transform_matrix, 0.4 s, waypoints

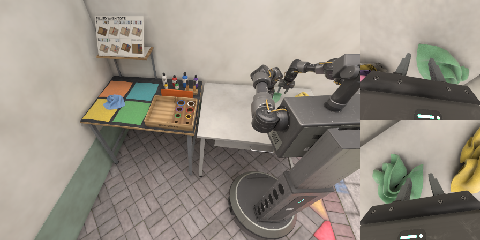R 692 -208 847, 16 -7 -99, -40 -92 0, 43. L 600 -42 837, 0 -14 -99, 100 -7 1, 46. Base. Camera -486 644 1855, 67 3 -74, -2 -100 -6
right matrix: 0.904 -0.398 0.159 0.692 -0.392 -0.917 -0.068 -0.208 0.173 -0.001 -0.985 0.847; gripper: 0.043
left matrix: 0.068 0.998 0.003 0.600 0.989 -0.067 -0.136 -0.042 -0.135 0.012 -0.991 0.837; gripper: 0.046
base: 0.000 0.000 0.000

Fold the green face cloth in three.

right matrix: 0.825 -0.538 0.171 0.691 -0.542 -0.840 -0.023 -0.205 0.156 -0.074 -0.985 0.807
left matrix: 0.077 0.996 0.055 0.604 0.988 -0.068 -0.140 -0.041 -0.135 0.065 -0.989 0.803
